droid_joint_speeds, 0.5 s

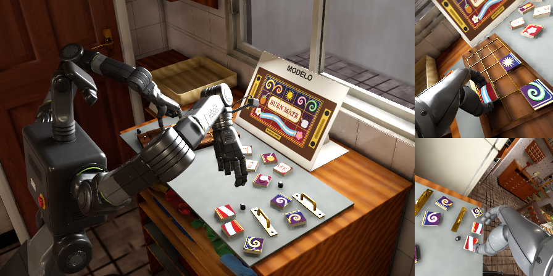R joints 166 45 -142 104 -72 115 -38, 413 -381 1035, 0 0 -100, -32 -95 0, 59, tips 15 10 125, 23 83 125, 6 83 126, -10 40 66, -21 39 59. L joints 136 45 -112 119 89 -61 65, 476 118 930, -14 -10 -98, -97 21 12, 43, tips 16 -17 124, 24 -76 125, 6 -76 125, -10 -43 56, -22 -42 51. Torso joints 163. Base. Camera -169 -1190 1811, 44 71 -54, 83 -56 -7

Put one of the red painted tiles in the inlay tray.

[0.00, 0.00, 0.00, 0.00, 0.00, 0.00, 0.00, 0.39, 0.000, 0.000, 0.000, 0.000, 0.000, 0.000, 0.000, 0.000, 0.000, 0.000, 0.000, 0.000, 0.000, 0.000, 0.000, 0.03, -0.04, -0.03, 0.09, -0.21, -0.03, 0.15, 0.70, 0.000, 0.000, 0.000, 0.000, 0.000, 0.000, 0.000, 0.000, 0.000, 0.000, 0.000, 0.000, 0.000, 0.000, 0.000, 0.000, 0.000, 0.000, 0.000]
